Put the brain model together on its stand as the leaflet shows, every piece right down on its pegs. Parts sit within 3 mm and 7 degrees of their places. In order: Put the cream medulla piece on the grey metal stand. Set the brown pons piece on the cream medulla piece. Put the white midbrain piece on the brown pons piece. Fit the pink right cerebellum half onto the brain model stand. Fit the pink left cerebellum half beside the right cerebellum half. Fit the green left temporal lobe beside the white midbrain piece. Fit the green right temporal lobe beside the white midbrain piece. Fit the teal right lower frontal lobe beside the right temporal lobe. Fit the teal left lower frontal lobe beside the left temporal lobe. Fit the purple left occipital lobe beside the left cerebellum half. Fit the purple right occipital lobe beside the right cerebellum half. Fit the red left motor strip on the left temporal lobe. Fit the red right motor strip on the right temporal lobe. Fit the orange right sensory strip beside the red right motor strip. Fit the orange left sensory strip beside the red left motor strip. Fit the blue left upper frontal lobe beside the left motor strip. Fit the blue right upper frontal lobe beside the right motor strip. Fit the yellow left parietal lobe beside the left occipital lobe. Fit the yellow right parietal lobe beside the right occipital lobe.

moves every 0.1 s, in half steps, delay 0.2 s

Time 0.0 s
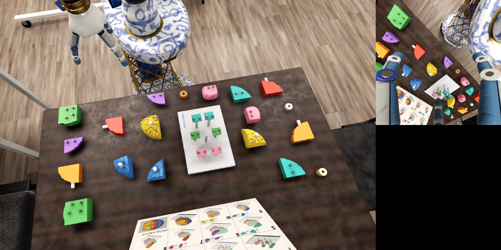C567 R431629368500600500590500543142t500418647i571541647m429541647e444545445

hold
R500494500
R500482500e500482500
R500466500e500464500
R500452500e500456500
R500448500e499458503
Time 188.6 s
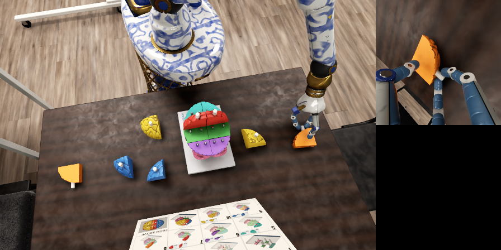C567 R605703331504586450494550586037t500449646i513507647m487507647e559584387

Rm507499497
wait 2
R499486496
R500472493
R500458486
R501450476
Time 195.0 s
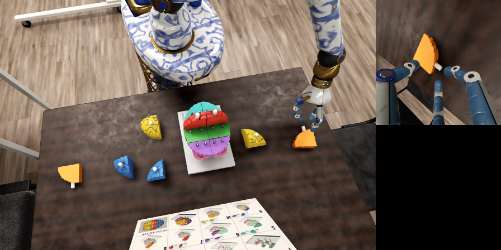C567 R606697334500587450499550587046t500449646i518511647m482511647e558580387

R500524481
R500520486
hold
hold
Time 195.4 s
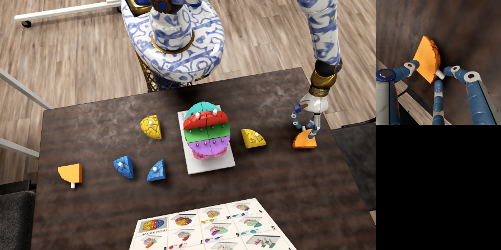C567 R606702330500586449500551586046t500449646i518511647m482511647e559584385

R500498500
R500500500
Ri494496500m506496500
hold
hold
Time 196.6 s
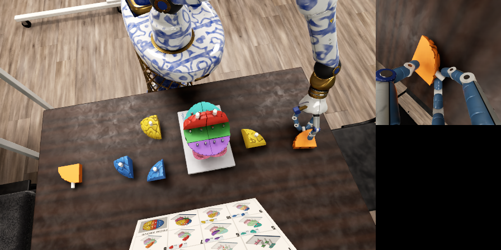C567 R606703330500586449500551586037t500449646i513507647m487507647e559586385

hold
hold
R501486497
R500470493
R499456484
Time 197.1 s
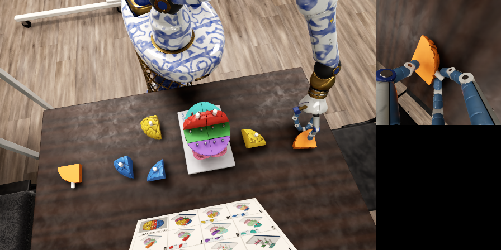C567 R606703330500586449500551586036t500450646i512506647m487506647e559586385

R498450475
R499450465
R501454458503500501500
R501462451510500501500
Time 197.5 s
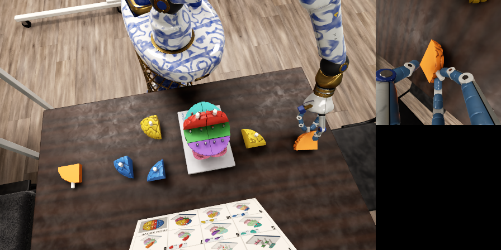C567 R606693326500586449500551586036t500450646i512506647m488506647e556580382

R501470447522500500500
R499478448536500500500
R500484450546500501500
R501490454550498500500
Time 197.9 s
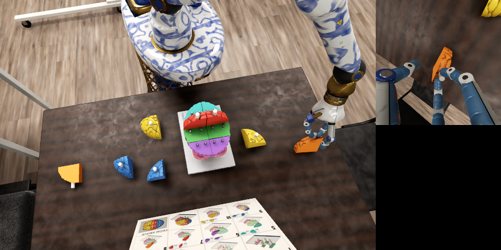C567 R606686316500591459500541591035t500449646i512506647m488507647e551577371

R501494458548498500500
R501496468538500499500
R500500481523500499500
R500504493512500500500
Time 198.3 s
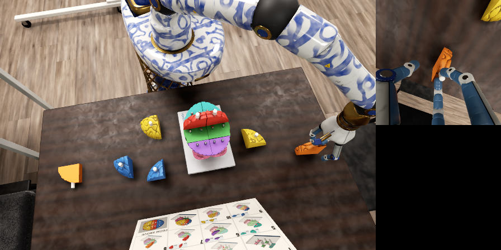C567 R606684307499600492499508600036t500449646i512506647m488506647e542587351

R499504498
R500504500
R500500500499500498500
hold
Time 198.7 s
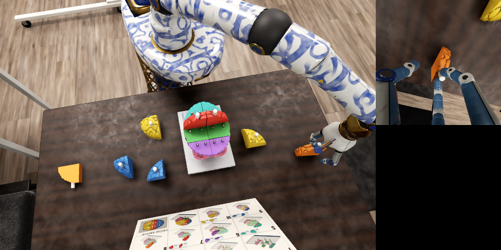C567 R606685306500600500499500600035t500449646i512506647m488506647e542595347

hold
Rt500511500i509505500m491505500
Rt500521501i509505499m491505499
Rt500521501
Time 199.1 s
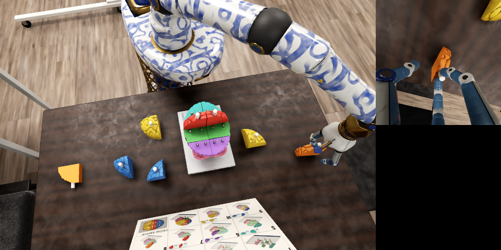C567 R606685306500600499499501600036t500450646i512506647m488506647e541595347

R500500500t500515500i509505500m490506500
Ri505503500m495503500
Ri503502500m498502501
Ri500501500
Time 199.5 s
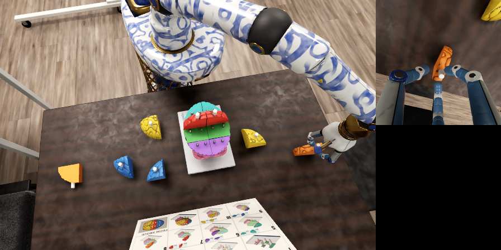C567 R606685306500600499499501600036t500472647i522511647m477513646e541595347

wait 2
R497498507500502500500
R494496513500508500500
R494496509500526500500
R497496502500546500500
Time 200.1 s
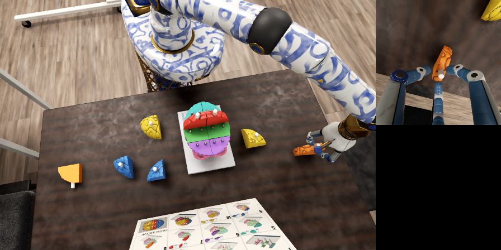C567 R606685306500600500500500600037t500473647i523513647m477514647e541594347

R500500500500560500500
R501500502500566500500
R500498500502566499500
R499498498502566499500
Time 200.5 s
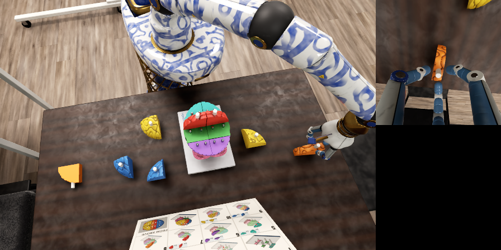C567 R605685308500600499529501596037t500473647i523513647m477514647e541592348

R500500500500564500500
R501500502501558502500
R500506500501538502500
R500512500500516500500
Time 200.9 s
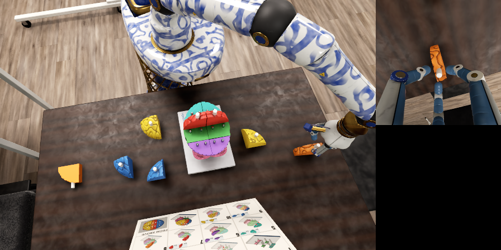C567 R605685308500600499571500570037t500473647i523513647m477514647e543591350

hold
R500502500
R500500500500500500500
hold
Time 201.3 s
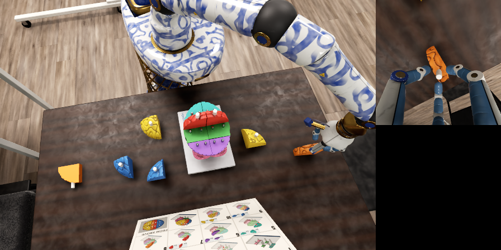C567 R606686308500600500582500557037t500473647i523513647m477514647e544592350

Rt500503500i497499500m502498500
Rt500505500i495498500m504497500
Rt500505500m504497500
Rt500505500i496497500m505498500
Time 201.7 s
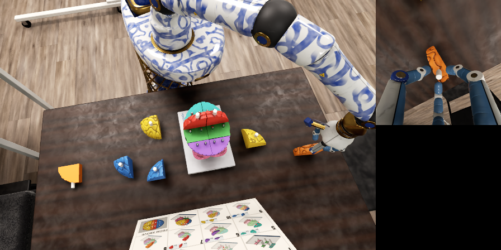C567 R606687308500600500582500557035t500475647i522513647m478513647e544593350

Rt500505500i496497500m505498500
Rt500505500i496497500m505498500
Rt500505500i495497500m505497500
Rt500505500i495497500m505497500
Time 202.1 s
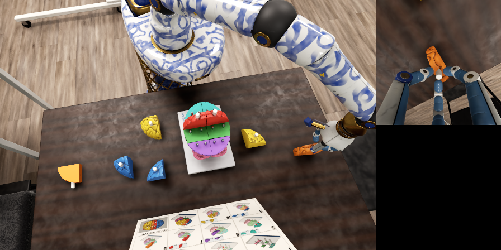C567 R606687308500600500582500557023t500481647i517510647m483510647e544593350

Rt500505500i495497500m505497500
Rt500505500i495497500m505497500
Rt500505500i495497500m501499500
Rt500502500i498499499m502499499
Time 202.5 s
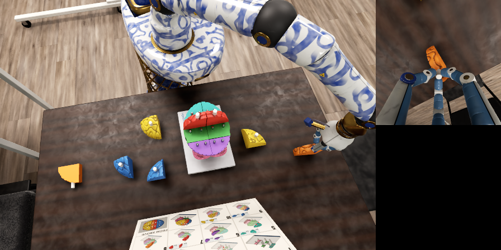C567 R606687308500600500582500557011t500487647i512507647m488507647e544593350

Rt500506496i491495494m510494494
Rt500511493i484491489m517490489
R499498498
R497484499500502500500t500511494i485492491m516491491
R494468502500506500500
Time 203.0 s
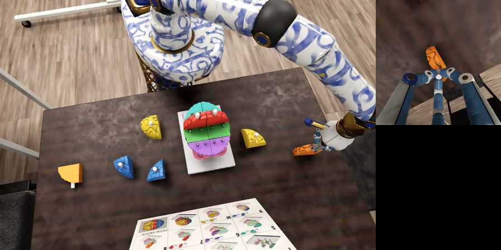C567 R606687308500600500582500557007t500489646i510505646m489506647e544593350

R476458504500522500500t500511494i484492490m516491490
R456452505500542500500t500512493i483491489m517491489
R438446507500560500500t500514493i481490488m519490488
R427442510502570499500t500515492i480489487m521489487
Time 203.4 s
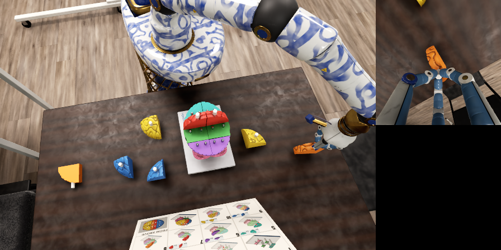C567 R604681308500600499586500551007t500489646i510505646m489506647e542586351

R423442510503574501500
R422442508501576502500
R422442508501576502500
R423440510503576501500
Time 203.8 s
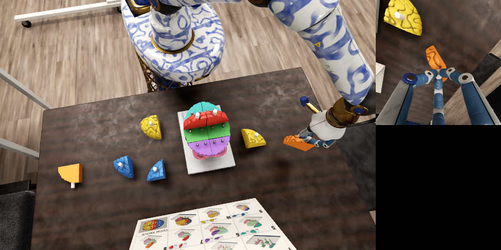C567 R589670310501600499600499505007t500490646i510505646m489506646e533567354

R423440510503576501500
R422442508501574502500
R422442508502574503500
R425442509504576502500i479490486m520488486
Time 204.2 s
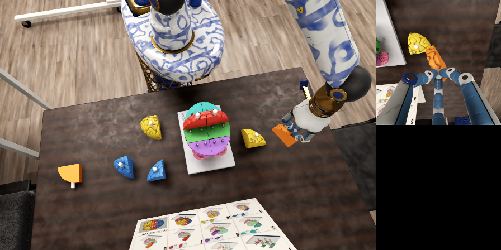C567 R573658312501600499587499451007t500490646i510505646m490506647e524551362

R425442509503576501500
R423442510501576502500
R423440510501576502500
R425440509501576502500
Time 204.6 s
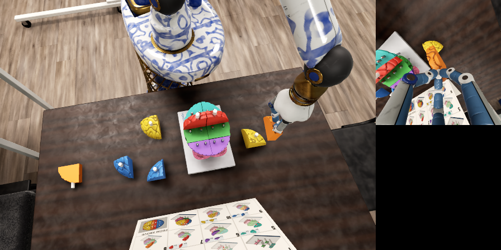C567 R557646314501600500548499412007t500490646i510505646m489506647e514541371

R423442510503574501500
R422444508503574501500
R422450508501576502500
R425464509502576503500
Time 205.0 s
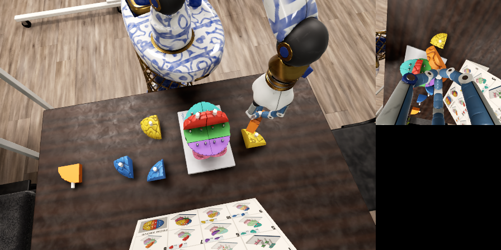C567 R540633317501600500495500400007t500490646i510505646m489506647e504533380

R426492508501572502500
R431522507501568502500
R448554505501550502500
R471574503501530502500
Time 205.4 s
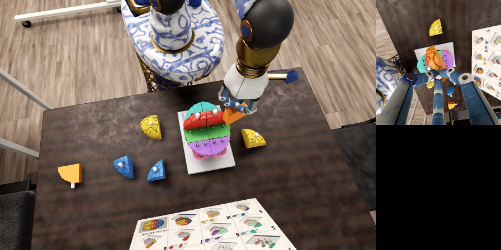C567 R524627319501600500443500418007t500490646i510505646m489506647e494529387

R488580500501514502500
R496574501e538514470
R498552501
R500530500
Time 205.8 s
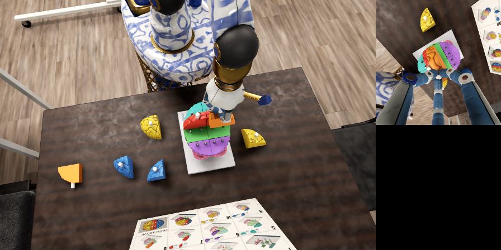C567 R517641320500600501423501436007t500490646i510505646m489506646e497531383

R500514500
hold
Ri479491487m521489486
hold
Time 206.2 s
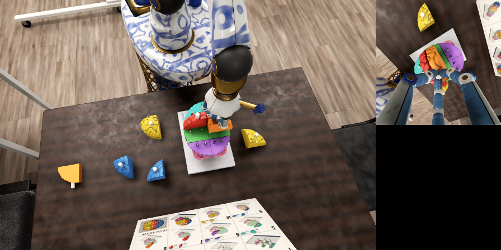C567 R516649319500600501423500436007t500490646i510505646m489506646e501533379

hold
R499502506
R498504511501500502500
R496504512
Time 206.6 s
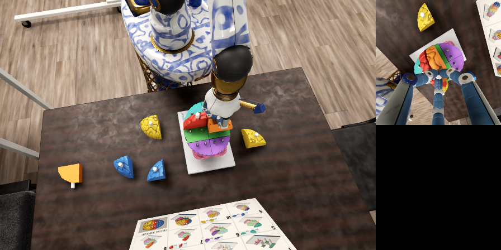C567 R516649320500600500424500435007t500490646i510506646m489506647e501533379

R497504509
R499508506501500502500
R501514502
R500518500
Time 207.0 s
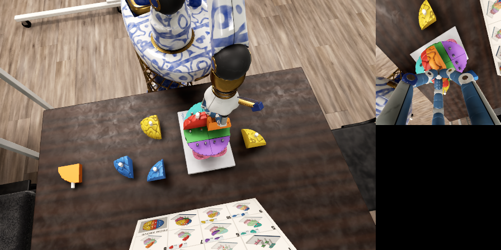C567 R516650322499600501424500435007t500490646i510506646m489506647e501532380

R498518501
R500516500
R500514500
R500510500
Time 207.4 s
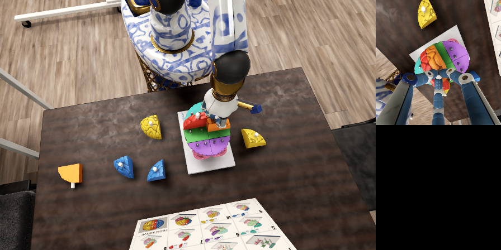C567 R516654322498600502424500435007t500490646i510506646m489506647e503534378

hold
hold
hold
hold
R500502500t500508496i489495494m511494494
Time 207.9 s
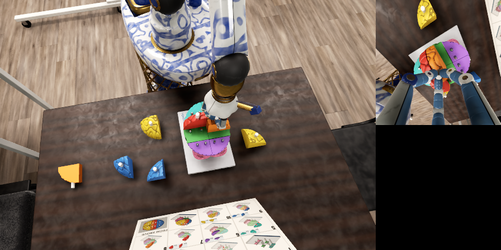C567 R516655322498600501424500435007t500490646i510506646m489506647e504534377

R500500500t500501500i499500500m501500500
Rt500499500i501500500m499500500
R500498500t500498500i501501500m499501500
Rt500498499i501501499m499501499
R500496500t500497499i502501499m498501499
R500492500t500493500i506504500m495503500
R500484500i505503500
R500470500
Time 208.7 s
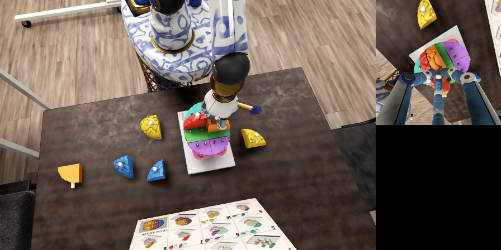C567 R516655322498600501424500435013t500486646i513507646m487508646e504534377

R500458500
R498464501
R497478499
R499490498
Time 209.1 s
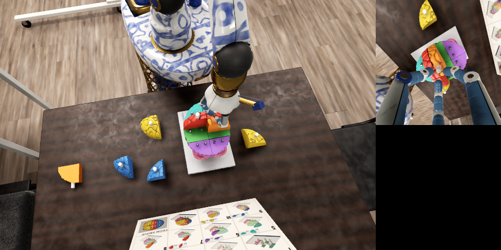C567 R516648322499600501424500435024t500480646i517510646m482510647e501532380

hold
hold
hold
B499498499
B498492497
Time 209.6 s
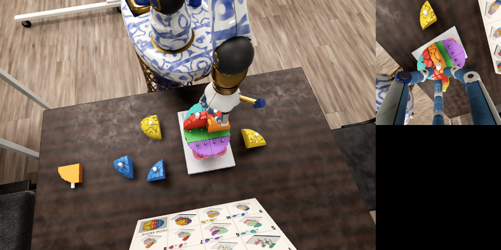C567 R516646322498600501424500435024t500480646i517510646m482510647e499531382

B495484493
B492475489
B489468486
B487463484
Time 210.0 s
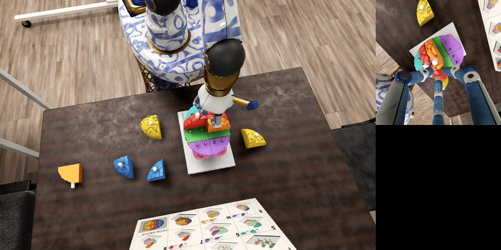C567 R510646321498600501423500437024t500480646i517510646m482510647e496531381

B486458481
B484454480
B483453479
B484454479
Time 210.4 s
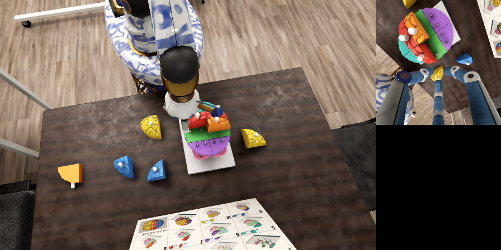C567 R487646317498600501420500441024t500480646i517510646m482510647e478531378

B485455480
B486458482
B487463484
B489469486
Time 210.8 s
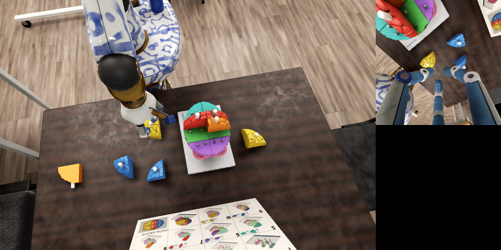C567 R461646314499600502416500445024t500480646i517510646m482510647e455531376

B492477490
B495485493
hold
hold
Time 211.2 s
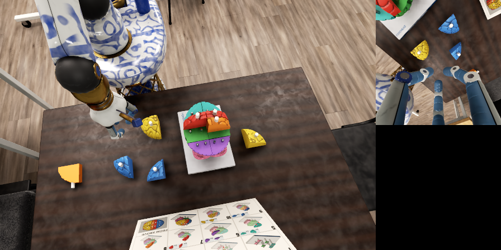C567 R444646314499600502414500449024t500480646i517510646m482510647e439531375

hold
hold
hold
R500486500
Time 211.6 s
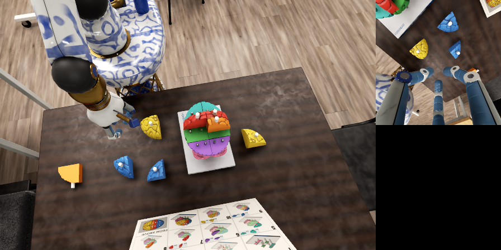C567 R443646314499600502414500449024t500480646i517510646m482510647e437531375

R496472498500498500500
R480468487504488499500
R464476474508478502500
R446492459513468501500
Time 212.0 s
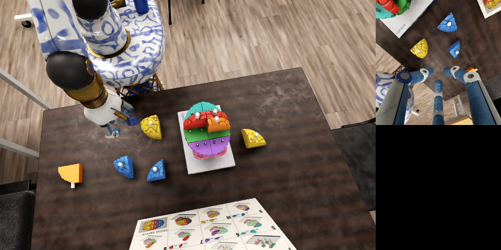C567 R442642313499600502415500447024t500480646i517510646m482510647e436531377

R435510452514460500500
R430540448516458499500
R429568446515458497500
R426586446517456496500
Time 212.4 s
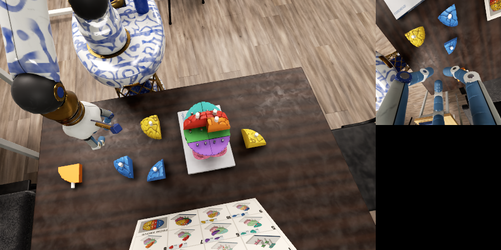C567 R430642305497599511431506428024t500480646i517510646m482510647e436534369

R423590445516454495500
R423592445514454493500
R423592445516456492500
R422592444516456492500
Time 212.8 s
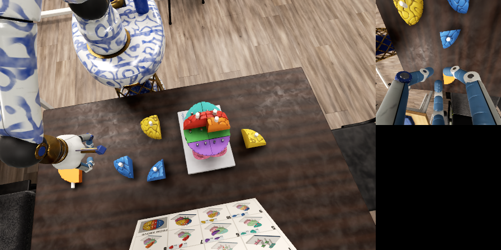C567 R414660294496597523458519411024t500480646i517510646m482510647e434547346

R424592442515456490500
R427588447514458488500
R435580452514462488500
R445568460511468491500
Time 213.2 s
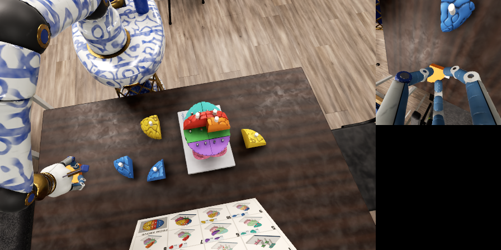C567 R398679283494594535489534406024t500480646i517510646m482510647e424570326

R456554467507474493500
R471536478504484495500
R484520487503490498500
R493508493
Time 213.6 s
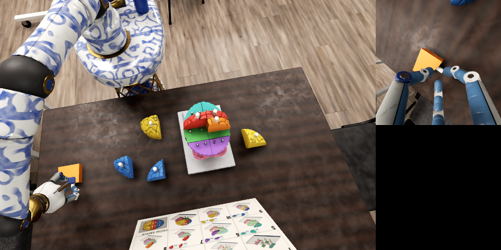C567 R387693275493591541512542410024t500480646i517510646m482510647e413594318

hold
R499500498
hold
hold
hold
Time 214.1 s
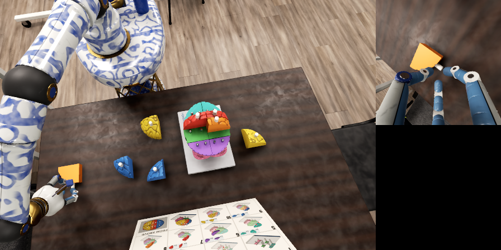C567 R385694274492590542515543411024t500480646i517510646m482510647e411600317

Rt500492500i501501500
Rt500488502
Rt500487502
Rt500486502
Rt500488501
Rt500488500
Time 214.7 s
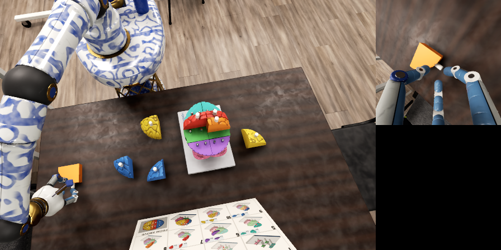C567 R385694274492590542515543411032t500470648i518511646m482510647e411600317

Rt500489499
Rt500489499
Rt500489499
Rt500490499
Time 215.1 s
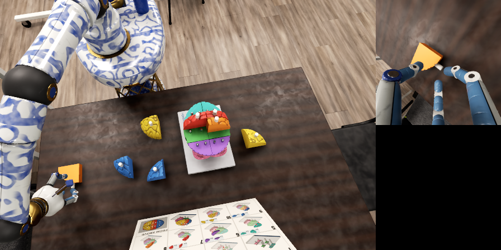C567 R385694274492590542515543411041t500455648i518511646m482510647e411600317

hold
hold
R500512507
R499524517499498498500
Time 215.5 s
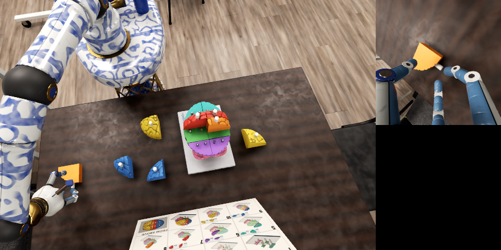C567 R385694274492590542515543411050t500443647i518511646m482510647e411600317

R499530520
R498528518
R497526514
R497520509
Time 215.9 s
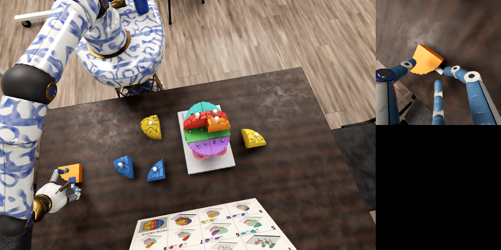C567 R385699277493591542516542411050t500442647i518511646m482510647e411599317

R499512506
hold
hold
hold
